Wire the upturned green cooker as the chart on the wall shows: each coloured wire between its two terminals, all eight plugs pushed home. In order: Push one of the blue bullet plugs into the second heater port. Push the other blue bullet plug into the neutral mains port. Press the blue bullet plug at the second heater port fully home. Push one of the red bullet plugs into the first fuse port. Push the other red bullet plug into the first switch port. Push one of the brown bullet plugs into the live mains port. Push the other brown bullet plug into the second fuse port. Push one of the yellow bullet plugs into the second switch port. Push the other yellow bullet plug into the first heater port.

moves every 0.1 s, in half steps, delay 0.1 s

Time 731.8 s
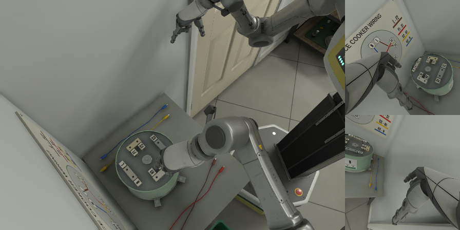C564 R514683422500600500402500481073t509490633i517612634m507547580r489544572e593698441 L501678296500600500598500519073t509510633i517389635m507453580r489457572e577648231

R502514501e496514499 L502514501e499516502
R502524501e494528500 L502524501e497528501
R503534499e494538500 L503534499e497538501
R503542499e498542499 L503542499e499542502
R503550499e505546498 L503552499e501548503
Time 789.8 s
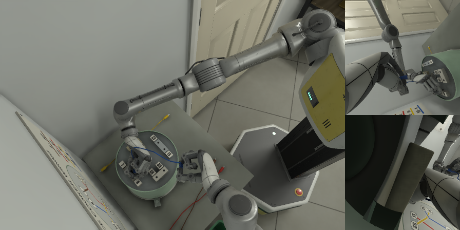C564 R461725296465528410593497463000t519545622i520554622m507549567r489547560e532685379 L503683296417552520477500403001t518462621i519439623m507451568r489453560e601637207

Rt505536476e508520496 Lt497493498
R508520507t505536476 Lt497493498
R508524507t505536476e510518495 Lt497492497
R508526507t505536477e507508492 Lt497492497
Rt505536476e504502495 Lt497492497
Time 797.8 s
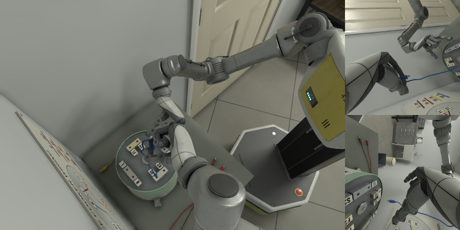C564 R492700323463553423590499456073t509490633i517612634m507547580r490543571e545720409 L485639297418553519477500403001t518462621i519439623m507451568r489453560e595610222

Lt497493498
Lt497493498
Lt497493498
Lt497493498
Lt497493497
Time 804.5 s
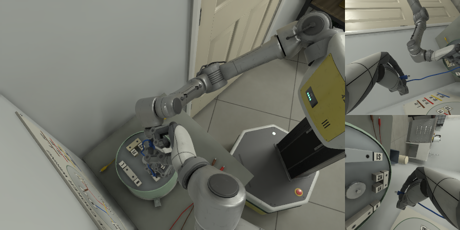C564 R482712296455557431589520458000t518540622i520559622m507547577r489543568e539709393 L485639297418553519477500403001t518462622i519439623m507451568r489453560e595610222

Rt505536479m500500497r500500497 Lt497493498
Rt505535479m500500497r500500497 Lt497493497
Rt505535479m500500497r500501497 Lt497492497
Rt505535479m500500497r500501497 Lt497492497
Rt505535479m500500497r500501497 Lt497493498
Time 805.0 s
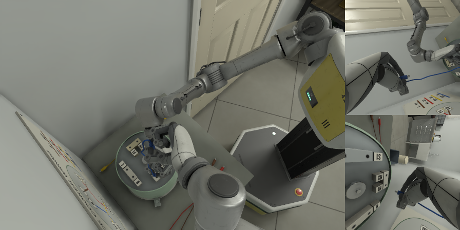C564 R482712296455557431589520458000t518541622i520560623m507547572r489545563e539709393 L485639297418553519477500403000t518462621i519439623m507451568r489453560e595610222

Rt505535479m500500497 Lt497493498
R504500506498500499500t505535479m500501497r500501498 L499508502t497493498
R510502512495500496500t505535479 L492526499t497493498
R517502519489502494500t505535479m500501499r500502499 L484550498t497493497
R524498528486502493500t505535478 L474572497t497492497
R528502529483502489500t505535478 L470584495t497493497
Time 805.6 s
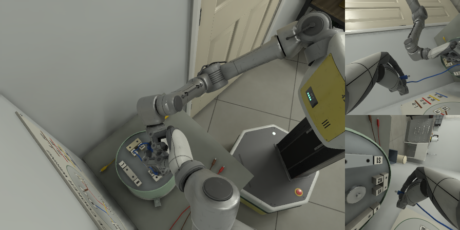C564 R484712298456554429589515456000t518541622i520560623m507548568r489546560e542715397 L482647296418553519477500403000t518462621i519439623m507451568r489453560e591616221

R525514526481502489500t505535478 L470586494499498502500t497493498e464554500
R519522518482502491500t505535478 L474580495t497493498
R511524510486502493500t505535478 L480568497t497493498
R507522505489502494500t505535478 L484550496t497493498
R504516501493500495500t505535478 L490534498t497493498
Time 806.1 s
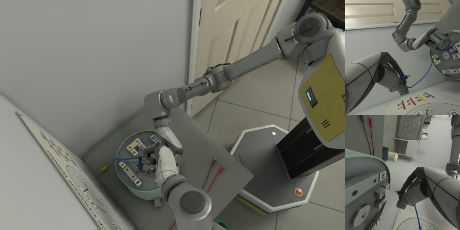C564 R489717303458547422588500453000t518541622i520560623m507548568r489547560e550725401 L474669294417553519478500402000t518462622i519439623m507451568r489453560e584629220

R501508503496500499500t505535478 L496516501t497493497
R501502503498500499500t505535478 Lt497492497
Rt505535478 Lt497492497
Rt505535478 L504498501t497493498
Rt505535478 Lt497493498
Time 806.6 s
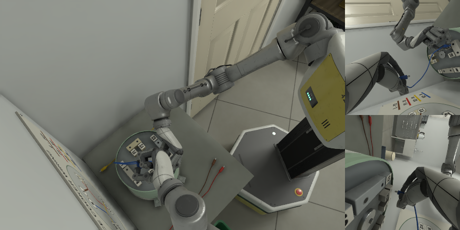C564 R489719303459545421588498453000t518541622i519560623m507548568r489547560e550726401 L473672294417553519478500402000t518462621i519439623m507451568r489453560e583631220

Rt505535478 Lt497493498
Rt505535478 Lt497493498
R503502503497500501500t505535478 Lt497493497
R503506503495500502500t505535478 Lt497493497
R503508503t505535478 Lt497493497
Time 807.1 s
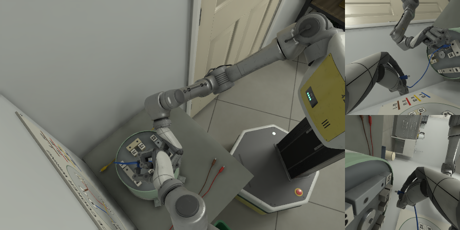C564 R489720303459544420588498453000t518541622i519560623m507548568r489547560e551727401 L473673294417553519478500402000t518462621i519439623m507451568r489453560e583631220

R501506503499500502500t505535478i508468476 Lt497493498
R501506503t505535478 Lt497493498
R501506503t505535478 Lt497493498
R501506503t505535478i508468476 Lt497493498
R504506501t505535478e495496509 Lt497493498
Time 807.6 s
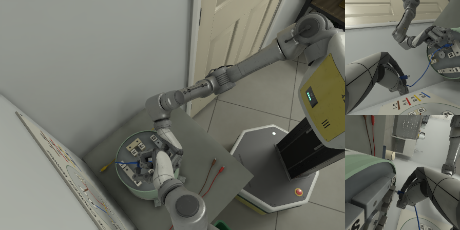C564 R489722303458543420588498453000t518541622i519560623m507548568r489547560e552727401 L473673294417553518478500402000t518462621i519439623m507451568r489453560e583631220

R504508501t505535478e492492516 Lt497493498
R503508503t505535477e493492512 Lt497492497
R503510503t505535477e498496506 L501498503t497492497
R503510503t505535477 Lt497493497
R502512501t505535477 Lt497493498
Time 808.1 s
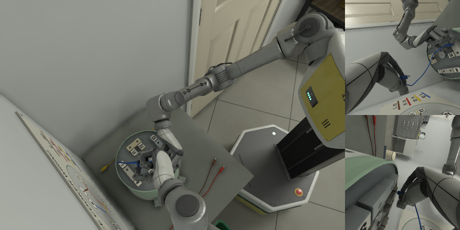C564 R489723303458543420588498453000t518541622i519560623m507548568r489547560e551726405 L473672294417553518478500402000t518462621i519439623m507451568r489453560e583631220

R502514501t505535477 Lt497493498
R504514501t505535477 Lt497493498
R504516501t505535477 Lt497493497
R504518501t505535477 Lt497493497
R504522501t505535478i508467474 Lt497493498
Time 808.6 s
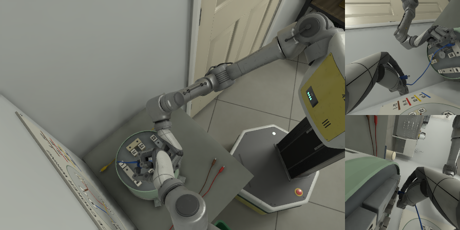C564 R489724303458542420588498453000t518541622i519560623m507548568r489547560e551727404 L473672294417553518478500402000t518462621i519439623m507451568r489453560e583631220

R500500500500500500500t505535478 Lt497493498
R502498501t505535478 Lt497493498
Rt505534479 Lt497493498
Rt505534479 Lt497493498
Rt505534479 Lt497493497
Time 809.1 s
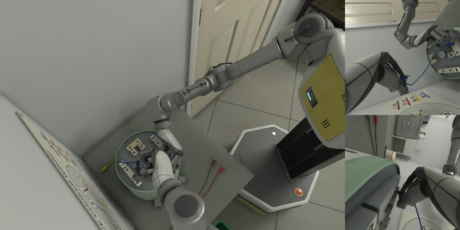C564 R489724303458542420588498453000t518541622i519561623m507548568r489547560e552727405 L473673294417553518478500402001t518462622i519439623m507451568r489453560e583631220

Rt505534479 Lt497492497
Rt505534479 Lt497492497
R504498499501500498500t505534479 Lt497493498
Rt505534479 Lt497493498
R504496499t505535478 Lt497493498
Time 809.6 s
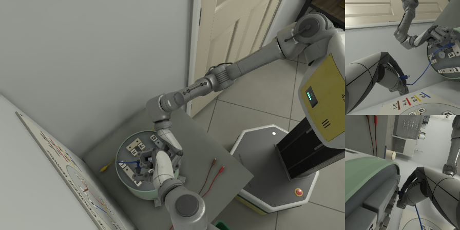C564 R489724303458543420588498453000t518541622i519560623m507548568r489547560e551727405 L473673294417553518478500402000t518462621i519439623m507451568r489453560e583631220

Rt505535478 Lt497493498
Rt505535478 Lt497493497
Rt505535478 Lt497493497
Rt504532481i507469477 Lt497493497
Rt501515493i503484492 Lt497493498
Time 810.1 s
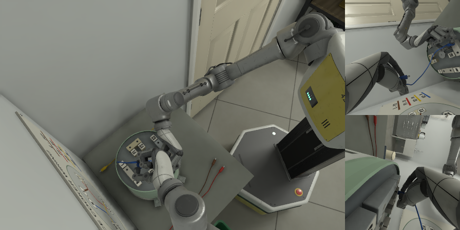C564 R489724303458543420588498453000t518541622i519560623m507548568r489547560e551727405 L473673294417553518478500402000t518462621i519439623m507451568r489453560e583631220

Rt500499500i500499500 Lt497493498
Ri500501500 Lt497493498
Lt497493498
R500498500t500501500i500501500 Lt497493498
Rt500500499i500502500 Lt497493498
Rt499495500i499506500m500500502r500499502 Lt497493497
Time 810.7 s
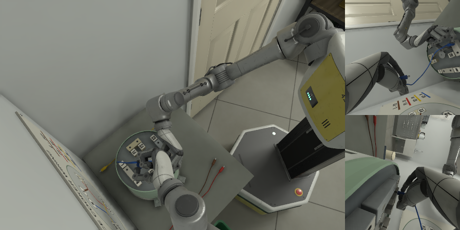C564 R489724303459543420588498453001t518538622i519563623m507548568r489547560e551727405 L473672294417553518478500402001t518462622i519439623m507451568r489453560e583631220

Rt499491500i498510500m500499506r500498505 Lt497492497
Rt499491500m500500506r500499506 Lt497492497
Rt499496500i499503501m500500507r500499506 Lt497493498
Rm500500506r500499505 Lt497493498
Rt500501500i500499500m500499505r500498504 Lt497493498
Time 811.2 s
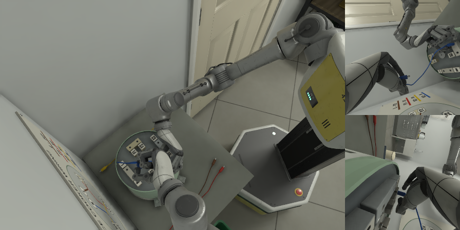C564 R489724303459543420588498453014t516529622i518571624m507547578r489544569e551726404 L473673294417553518478500402001t518462622i519439623m507451568r489453560e583631220

Rm500500502r500499503 Lt497493498
Rm500500501 Lt497493497
R504494506 L497512503t497492497
R508486513m500500501 L491534507502500501500t497493497
R513480524502500501500 L478558513504500501500t497493498
R516474531 L466578517504498501500t497493498
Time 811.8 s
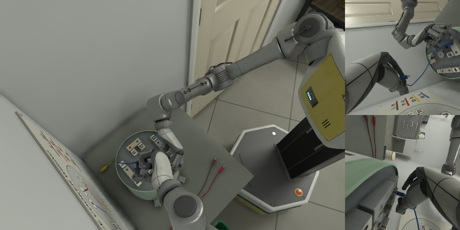C564 R491722305458543420588498453013t516530622i518571624m507547580r489544571e552727407 L470680295417552519478501402000t518462621i519439623m507451568r489453560e580638221

R518476538502498501500 L462588518504498501500t497493498
R517480540503498499500 L462592518506498502500t497493498
R514490537 L469592514506498502500t497493498
R512502532 L477594511504498501500t497493497
R508504524502500501500 L485586507503498503500t497492497
